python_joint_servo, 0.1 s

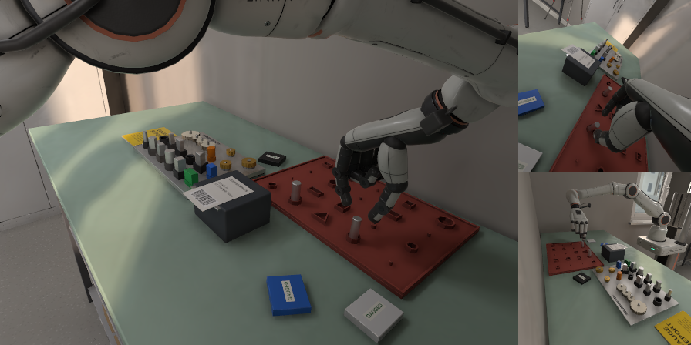R joints 17 53 52 2 106 -144, 725 -68 89, -1 0 -100, 3 100 0, 21, tips 21 36 176, 21 96 178, 9 62 105, -14 57 93, -30 55 85. Torso joints 479. Base. Camera 278 -319 394, 57 68 -46, 78 -63 3
arm.servo_j([0.289, 0.918, 0.900, 0.033, 1.857, -2.510])
arm.gripper.move(0.021)
arm.move_thumb(0.021, 0.036, 0.176)
arm.move_index(0.021, 0.096, 0.178)
arm.move_middle(0.009, 0.062, 0.105)
arm.move_ring(-0.014, 0.057, 0.093)
arm.move_little(-0.030, 0.055, 0.085)
torso.move(0.479)
base.move(0.000, 0.000, 0.000)

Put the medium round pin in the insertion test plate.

arm.servo_j([0.289, 0.919, 0.905, 0.037, 1.848, -2.509])
arm.gripper.move(0.020)
arm.move_thumb(0.021, 0.038, 0.176)
arm.move_index(0.021, 0.095, 0.178)
arm.move_ring(-0.014, 0.057, 0.094)
arm.move_little(-0.029, 0.056, 0.084)
